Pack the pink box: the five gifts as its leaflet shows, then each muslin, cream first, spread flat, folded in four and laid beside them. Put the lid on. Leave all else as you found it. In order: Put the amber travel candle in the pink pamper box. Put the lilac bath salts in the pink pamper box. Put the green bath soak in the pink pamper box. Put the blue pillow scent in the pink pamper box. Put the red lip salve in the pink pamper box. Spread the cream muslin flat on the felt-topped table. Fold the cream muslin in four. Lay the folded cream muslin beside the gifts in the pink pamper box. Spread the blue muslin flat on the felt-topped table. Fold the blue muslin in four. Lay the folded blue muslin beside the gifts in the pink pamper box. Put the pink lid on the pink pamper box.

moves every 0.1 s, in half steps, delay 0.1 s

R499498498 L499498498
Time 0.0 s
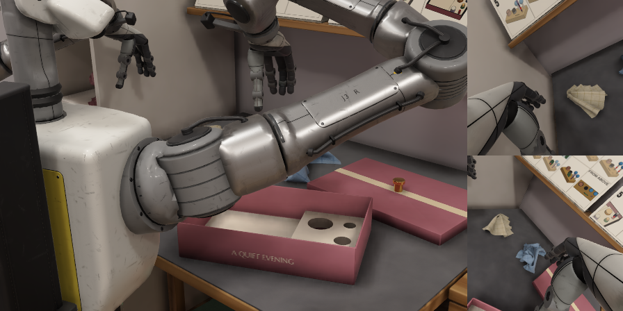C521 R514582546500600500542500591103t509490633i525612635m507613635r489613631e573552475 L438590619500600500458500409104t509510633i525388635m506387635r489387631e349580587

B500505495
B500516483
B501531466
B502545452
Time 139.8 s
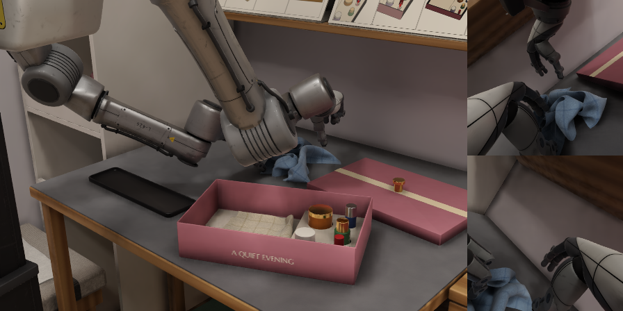C521 R551622606515590540534457584059t512513634i526589636m507588635r489544572e507576483 L518637599532591528432542441055t513482634i525412636m507412635r489456572e403573565

R410530559499478498500 L414502510t499506501
R411530556500478500500 L413502508t499507501
R418532551500478500500 L419502507t499508501
R431534543501482502500 L427502505t498509500
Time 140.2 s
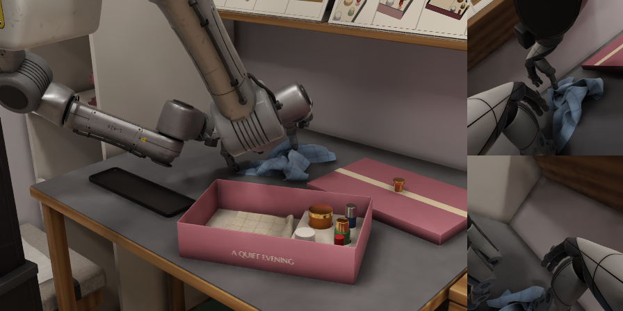C521 R533629618510591541520458588059t512513634i526589636m507588635r489544572e502576492 L502637601532591528432542441055t513483634i525412636m507412635r489456572e386577567

R455538526501490502500 L437504504t498510500
R469536514501494504500 L443504505t498510500
R458524513501494510500 L439504506t498511500
R436510523503492518500 L434504507t498512500
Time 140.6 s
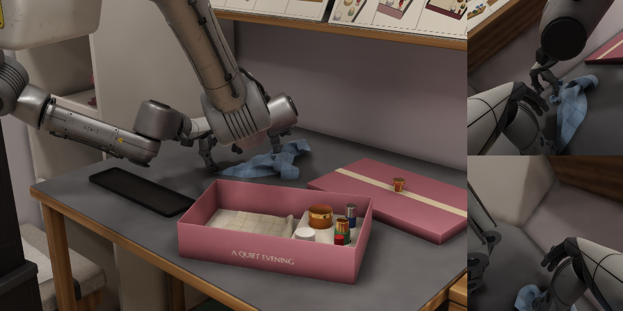C521 R523636624505590542514457589057t513515634i526589636m507588635r489544572e498574500 L490637601532591528431542441056t513484634i525412636m507412635r489456572e373579568

R423506531504490522500t499496500 L427504507
R419504532504490522500 L422504508t498512499
R417504532504490522500t499495500 L418506509
R415502531503492520500t499495500 L418506509t498512499e428488502
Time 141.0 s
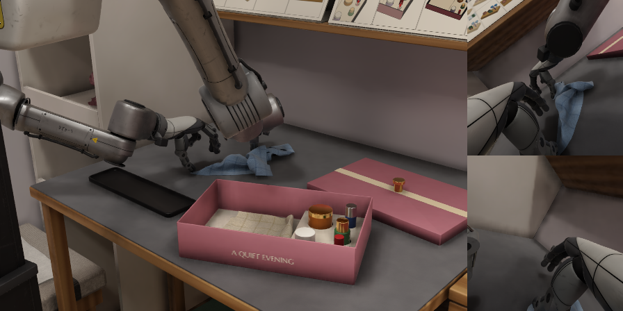C521 R507637630489589544514458590056t513516634i526589636m507588635r489544572e498572505 L475637602532591528432542441058t513485634i525412636m507412635r489456572e359579568

R415502531503496512500t499494500 L420504509e431486504
R415502529t499494500 L422504508t498512500e432486499
R412502527501500502500t499494500 L421504506e434484495
R413502525 L423504506t498512500e438482494
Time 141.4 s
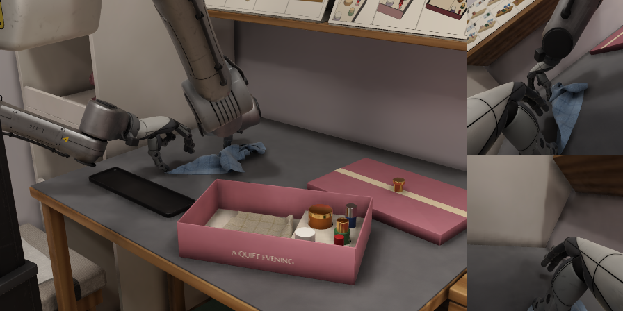C521 R490637637481588544514458590058t513514634i526589636m507588635r489544572e490571511 L459637604532591528432542441059t513486633i525412636m507412635r489456572e345576569

R428502519 L437504504
R452494513 L456496505
R477456506e506506490 L476458504
R499420496e553512465 L494418502500500500500
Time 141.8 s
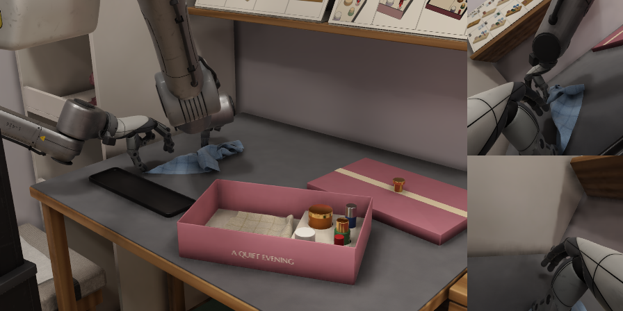C521 R477636641481588544514458590062t512510634i526589636m507588635r489544572e477571516 L448636605532591527432542440065t512493634i525412636m507412635r489456572e334572568

R527434460498504499500t500502500e573520439 L509414502493496506500t501496501
R548470425493508498500t501503500e567524424 L516434506488494516500t501491501
R561492409491510496500t501504500 L519448509483492521500t502490500
R561496411491510496500 L520452511481492522500t501494500
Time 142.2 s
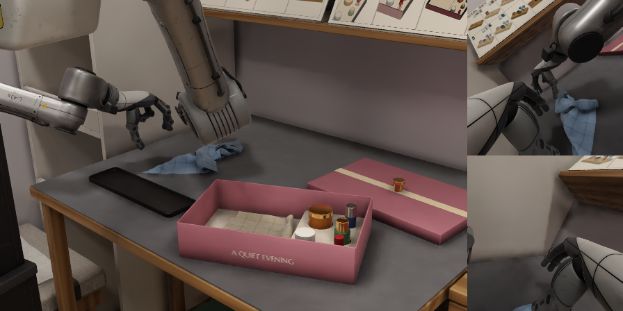C521 R483625631484590542517461591061t512511634i526589636m507588635r489544572e489575504 L449621607525594522431534436064t512491634i525412636m507412635r489456572e332567577

R561498411489510497500t500501500 L518452512481492522500
R561498411489510497500 L517454510483494521500
R563498409488510495500 L512468505e534478541
R565498410488510495500 L506486500497498505500
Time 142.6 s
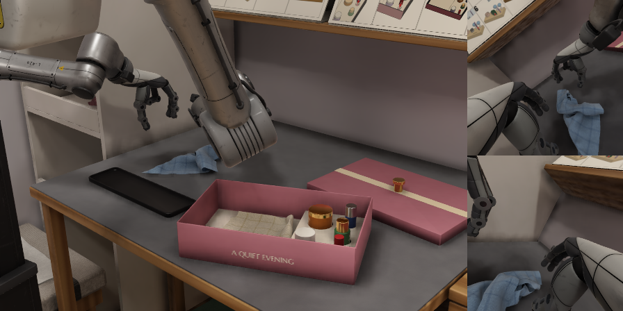C521 R496625614490593536523467592059t512513634i526589636m507588635r489544572e499578487 L452612609511599511431515429060t512487634i525411636m507412635r489456572e340561589

R565496410488510495500 L499496498
R563496411488510495500
R563498409488510495500
R563498411488510495500
